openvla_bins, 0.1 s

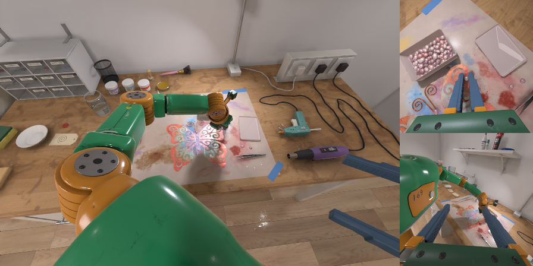R 207 76 218, -79 -34 51, 57 -72 40, 80. L 96 -28 657, 23 23 95, 83 46 -32, 11. Camera 546, 0 -56 -83

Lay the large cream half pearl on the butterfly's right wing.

128 128 128 128 128 128 255 128 129 129 128 128 128 28
